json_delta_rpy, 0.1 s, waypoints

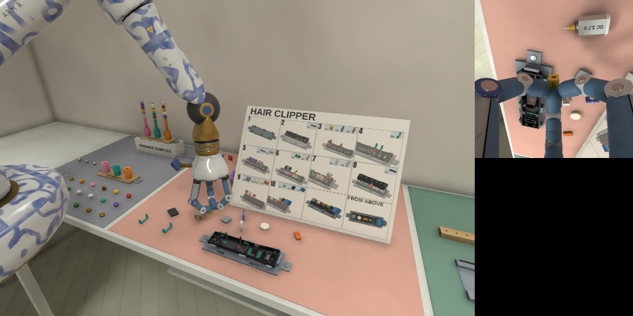R 384 -304 64, -13 -10 -99, 93 -37 -8, 4, tips 0 -15 133, 12 8 133, -1 0 131. Base. Camera -67 -596 467, 81 40 -44, 43 -90 -2

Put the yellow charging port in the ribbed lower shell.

{"arm": {"position": {"x": -38.1, "y": -30.3, "z": -15.2}, "rotation": {"roll": -0.9, "pitch": 1.1, "yaw": -7.8}, "grip": 0.00, "thumb": {"thumb_x": 0.0, "thumb_y": 3.2, "thumb_z": -2.0}, "index": {"index_x": -3.1, "index_y": -4.7, "index_z": -3.0}, "middle": {"middle_x": 1.0, "middle_y": -0.6, "middle_z": -0.9}}, "base": {"forward": 0.0, "left": 0.5, "turn_left": 0.0}}
